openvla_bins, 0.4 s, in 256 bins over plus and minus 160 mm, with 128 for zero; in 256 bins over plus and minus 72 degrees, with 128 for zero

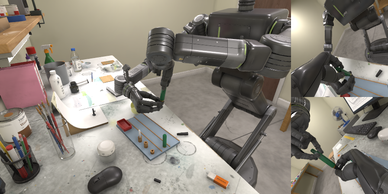R 59 25 718, 98 19 -12, -20 56 -80, 5, tips 14 35 125, 22 56 125, 5 55 124, -10 43 56, -22 42 51. L 69 -45 660, -7 75 66, -28 62 -73, 6, tips 17 -37 125, 24 -59 126, 6 -57 126, -10 -43 56, -22 -42 51. Base. Camera 511, -4 -88 -48

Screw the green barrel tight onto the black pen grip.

128 127 128 128 127 128 0 128 128 128 128 128 128 128 128 128 128 128 128 128 128 128 128 128 128 128 128 128 0 128 128 128 128 128 128 128 128 128 128 128 128 128 128 128 128 128 128
